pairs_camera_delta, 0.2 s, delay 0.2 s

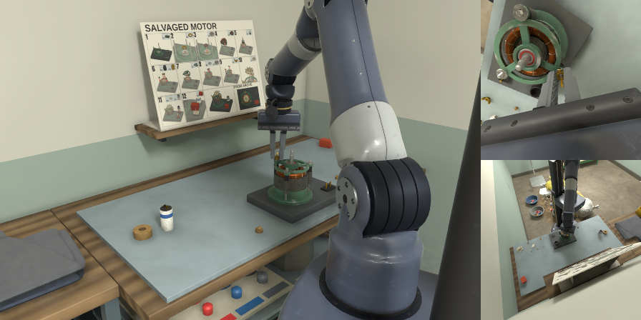R 102 -17 1100, -1 94 34, -100 -2 3, 12. Base. Camera 514, 0 -94 -35

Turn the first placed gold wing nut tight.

position x=+1 y=+1 z=+0 rotation rx=-0.2 ry=+46.8 rz=+16.9 grip=-4 | base forward=+0 left=+0 turn_left=+0.0
